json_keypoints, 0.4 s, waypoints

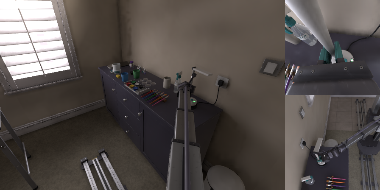R 608 -731 142, 31 -84 -44, -94 -34 0, 16. Camera 29 119 657, 71 -49 -52, -57 -82 0
{"arm": {"points": [570.6, -630.2, 195.0, 624.4, -725.2, 142.2, 591.0, -737.5, 142.3]}}

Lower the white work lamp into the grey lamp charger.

{"arm": {"points": [571.1, -629.4, 186.9, 617.5, -727.1, 134.0, 598.4, -734.1, 134.1]}}
